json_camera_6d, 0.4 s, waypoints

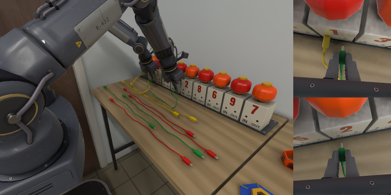R 155 -45 763, 38 68 63, 48 43 -76, 11. L 45 -115 911, 34 65 68, 64 37 -67, 11. Base. Camera 379, -5 -89 -46
{"right": {"position": [0.155, -0.045, 0.763], "rotation": [0.788, -0.595, 0.159, 0.481, 0.434, -0.762], "gripper": 0.011}, "left": {"position": [0.045, -0.115, 0.911], "rotation": [0.691, -0.663, 0.288, 0.639, 0.373, -0.673], "gripper": 0.011}, "base": [0.000, 0.000, 0.000]}

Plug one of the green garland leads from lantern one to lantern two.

{"right": {"position": [0.158, -0.039, 0.772], "rotation": [0.742, -0.633, 0.224, 0.565, 0.409, -0.717], "gripper": 0.000}, "left": {"position": [0.048, -0.109, 0.918], "rotation": [0.737, -0.635, 0.231, 0.569, 0.400, -0.718], "gripper": 0.000}, "base": [0.000, 0.000, 0.000]}
